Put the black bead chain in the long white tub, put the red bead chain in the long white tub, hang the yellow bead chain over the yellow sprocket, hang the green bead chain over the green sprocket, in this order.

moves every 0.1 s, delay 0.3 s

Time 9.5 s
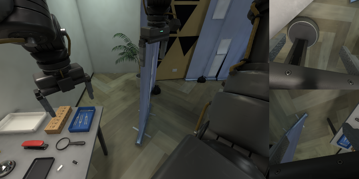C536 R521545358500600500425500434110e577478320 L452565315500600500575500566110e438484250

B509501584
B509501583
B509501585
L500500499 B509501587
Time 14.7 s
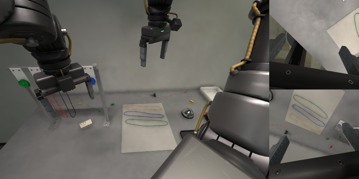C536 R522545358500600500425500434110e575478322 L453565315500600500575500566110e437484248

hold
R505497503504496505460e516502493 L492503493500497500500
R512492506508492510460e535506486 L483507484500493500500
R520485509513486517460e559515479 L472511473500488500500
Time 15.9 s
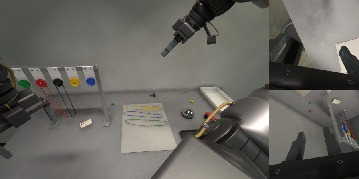C536 R533538364443578525460500408030e618508315 L427575292500600501545499589110e408483234

R488502499506494508500e495535519 L486505487500494501500
R489501499506494508500e498529511 L487506487499494500500
R488502499506493508500e505519498 L487506487499494500500
R485501498507492508500 L484506485500493500500e490501487
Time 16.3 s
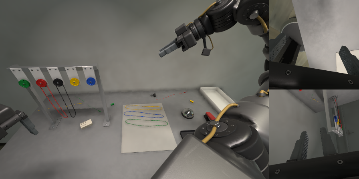C536 R529538365426562526474509404026e623535325 L418579284500600500532500595110e399485227

R468501493510488512500 L474510476500488500500e482504478
R449501486514484515500 L463514465500483500500e471510468
R437501481515482515500 L455518459500480500500e460521462
R434501478514483511500 L453519458500479500500e457529459
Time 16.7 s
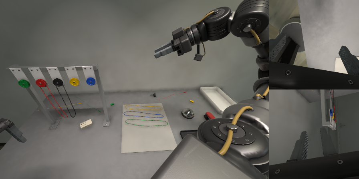C536 R524539364418552523481514403026e624543326 L413581279500600500524500597110e395486222

R435501475513485508500 L453520458500479500500e460532457
R438502473513486505500 L455519459500480500500e464535456
R442503470513487503500 L458517460499482501500e472532457
R443505466514487500500 L460516462499483501500e480526460
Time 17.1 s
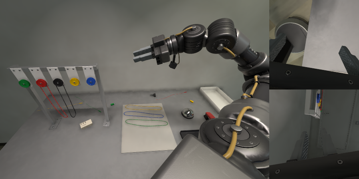C536 R499540357406532509502533406026e620547333 L395589262500600501495499600110e380493208

R445508464514489498500 L468512471500487500500e489516469
R446511463515489496500 L478508480500490500500e494510479
R446515463517489494500e421491529 L489504489
R447517465520489492500
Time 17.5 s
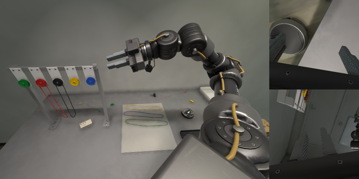C536 R475541345404529497518550415026e597554353 L378596247500600500470500595110e368506190

R447521470524490489500 L500500500
R447525475529490486500e412470504
R449526481534490484500e422452493
R456525489536491483500e438438483
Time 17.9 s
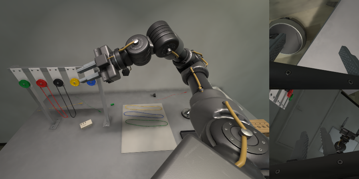C536 R453548330408539491535567435026e565551365 L373598243500600500464500593110e366509184

R466522500537494483500e451429474
R475520509537495484500e459428466
R481516516538496484500e461434460
R483513519538497484500e460439453
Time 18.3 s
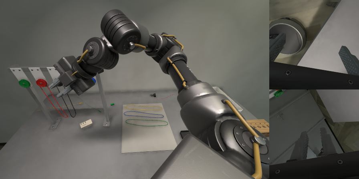C536 R433558324420560502558578476026e534534364 L374597243500600500464500593110e367509184

R485512521538498485500e457446446
R486510522538499485500e455454441
R489508523538500485500e451464435
R491505525538500486500e450474431
